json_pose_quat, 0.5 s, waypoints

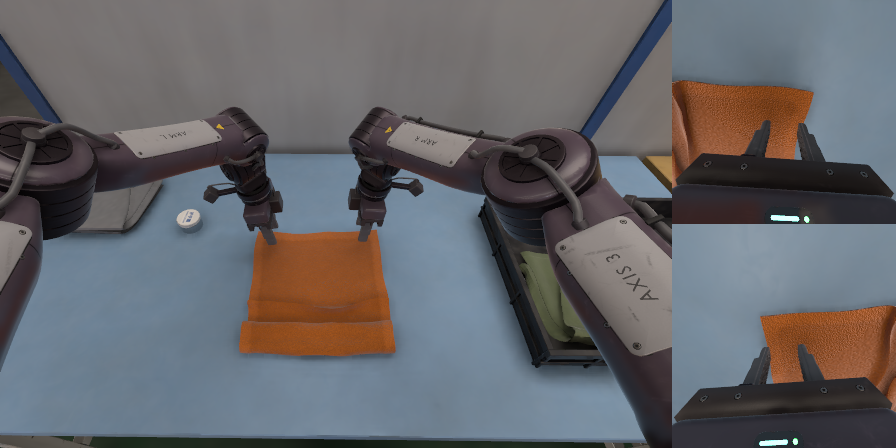R 638 -60 51, 0 12 -99, -100 -5 0, 39. L 628 149 51, 1 -12 -99, 100 4 0, 38. Base. Head 0 49. Camera 138 1 646, 65 0 -76, 0 -100 0
{"right": {"position": [0.638, -0.060, 0.051], "rotation": [0.042, -0.725, 0.687, 0.042], "gripper": 0.039}, "left": {"position": [0.628, 0.149, 0.051], "rotation": [0.044, 0.690, 0.721, -0.040], "gripper": 0.038}, "base": [0.000, 0.000, 0.000], "head": [0.001, 0.851]}

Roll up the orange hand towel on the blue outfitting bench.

{"right": {"position": [0.649, -0.059, 0.049], "rotation": [0.037, -0.726, 0.686, 0.032]}, "left": {"position": [0.636, 0.150, 0.047], "rotation": [0.042, 0.690, 0.722, -0.036]}}
